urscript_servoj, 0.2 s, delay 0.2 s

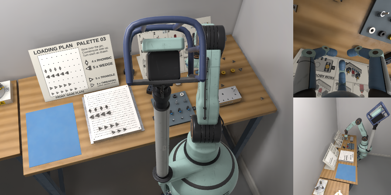R joints 20 21 115 5 38 -97, 399 -143 87, 0 1 -100, 28 96 1, 28, tips 0 -22 133, 19 11 133, -19 11 133. Torso joints 283. Base. Camera -523 415 1409, 53 -17 -83, -31 -95 -1
servoj([0.3421, 0.3634, 2.0054, 0.0893, 0.6588, -1.7010])
rq_move(204)
set_thumb([0.000, -0.022, 0.133])
set_index([0.019, 0.011, 0.133])
set_middle([-0.019, 0.011, 0.133])
set_torso([0.283])
set_base([0.000, 0.000, 0.0000])

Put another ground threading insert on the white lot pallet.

servoj([0.5475, 0.4979, 1.7556, 0.1002, 0.7783, -1.8362])
rq_move(205)
set_thumb([0.000, -0.023, 0.133])
